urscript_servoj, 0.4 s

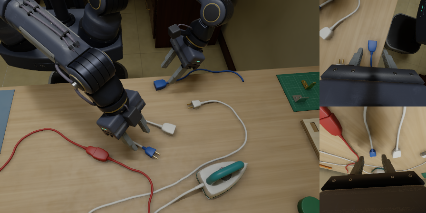R joints -44 70 -6 41 -5 55 -9, 577 267 843, 29 37 -88, -78 62 0, 48. L joints 36 11 -1 99 11 71 61, 370 376 843, 10 -48 -87, -98 -22 0, 53. Torso joints 346. Camera 816 260 1400, -50 11 -86, 13 99 5
servoj([-0.7739, 1.2275, -0.1047, 0.7076, -0.0863, 0.9623, -0.1589]) # right
rq_move(145) # right
servoj([0.6248, 0.1848, -0.0195, 1.7221, 0.1951, 1.2459, 1.0635]) # left
rq_move(132) # left
set_torso([0.346])

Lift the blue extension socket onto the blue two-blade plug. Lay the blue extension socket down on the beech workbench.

servoj([-0.7647, 1.2668, -0.0990, 0.6710, -0.0855, 0.9609, -0.1715]) # right
servoj([0.6190, 0.2023, -0.0177, 1.7499, 0.1981, 1.2002, 1.0611]) # left
